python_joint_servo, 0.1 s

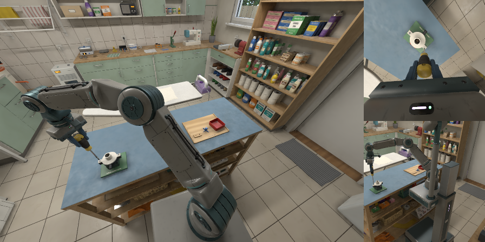R joints -27 40 40 68 -25 79 9, 455 457 261, 0 2 -100, -82 58 1, 31. Torso joints 552. Base. Head -18 44. Camera 2 125 708, 68 -22 -70, -30 -95 0
arm.servo_j([-0.478, 0.706, 0.690, 1.187, -0.429, 1.376, 0.165])
arm.gripper.move(0.031)
torso.move(0.552)
base.move(0.000, 0.000, 0.000)
head.move(-0.308, 0.770)

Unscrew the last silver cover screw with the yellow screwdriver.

arm.servo_j([-0.541, 0.674, 0.565, 1.193, -0.351, 1.352, 0.643])
arm.gripper.move(0.021)
